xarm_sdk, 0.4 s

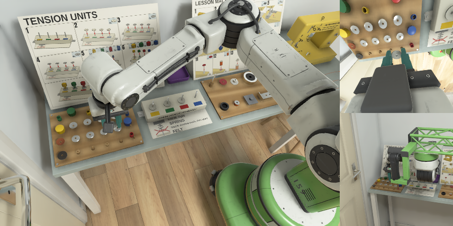R 714 -325 84, 0 0 -100, -100 -5 0, 27. Base. Camera 722 42 704, -26 -49 -83, -95 30 12
arm.set_servo_cartesian([713.6, -325.3, 84.3, -179.8, 0.1, -87.4])
arm.set_gripper_position(245)
base.move(0.0, 0.0, 0.0)

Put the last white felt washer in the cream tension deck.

arm.set_servo_cartesian([617.6, -349.0, 85.8, -180.0, 0.3, -87.4])
arm.set_gripper_position(194)
base.move(-0.2, -0.1, 0.0)
